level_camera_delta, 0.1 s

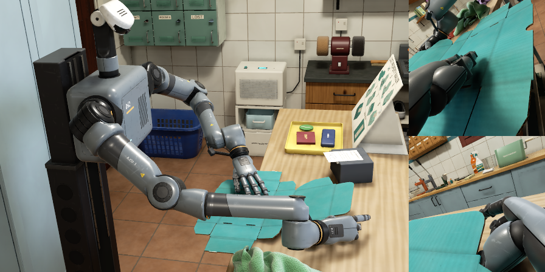R 354 822 1255, 33 48 81, 94 -17 -28, 71, tips 17 -13 122, 29 105 124, 6 44 75, -13 40 67. L 90 882 1530, 8 97 -23, -27 25 93, 30, tips 58 -103 74, 33 -143 96, 6 -156 98, -22 -146 94. Base. Camera 1688, -2 39 92, 100 5 0

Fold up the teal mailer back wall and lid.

R501500500500500500499t500500500i500500500m500500500r500500500 L499512501502500501498i499501501m500504504r500502503 B500500500
